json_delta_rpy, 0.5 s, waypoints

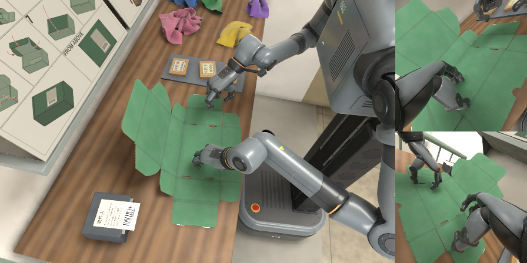R 406 -38 91, 4 18 -98, 82 55 13, 33, tips 17 12 110, 27 80 112, 6 44 75, -13 41 67. L 400 181 38, -6 -6 -100, -91 41 3, 48, tips 17 -18 123, 26 -79 125, 6 -86 124, -16 -87 121. Base. Camera 425 581 808, 5 -56 -83, -99 -11 2

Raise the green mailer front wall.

{"right": {"position": {"x": -60.5, "y": 83.9, "z": -26.4}, "rotation": {"roll": 1.8, "pitch": -11.2, "yaw": -18.3}, "thumb": {"thumb_x": -0.1, "thumb_y": -0.2, "thumb_z": 0.0}, "index": {"index_x": 0.1, "index_y": -0.1, "index_z": 0.1}, "middle": {"middle_x": 0.0, "middle_y": 0.0, "middle_z": 0.3}, "ring": {"ring_x": 0.0, "ring_y": -0.1, "ring_z": -0.1}}, "left": {"position": {"x": 29.8, "y": -0.3, "z": 16.9}, "rotation": {"roll": 0.1, "pitch": -0.2, "yaw": -19.9}, "grip": 0.65, "thumb": {"thumb_x": -0.4, "thumb_y": 10.3, "thumb_z": 0.3}, "index": {"index_x": 0.5, "index_y": -6.4, "index_z": -0.2}, "middle": {"middle_x": 0.0, "middle_y": -0.7, "middle_z": 0.1}, "ring": {"ring_x": -0.4, "ring_y": 0.7, "ring_z": 0.0}}}
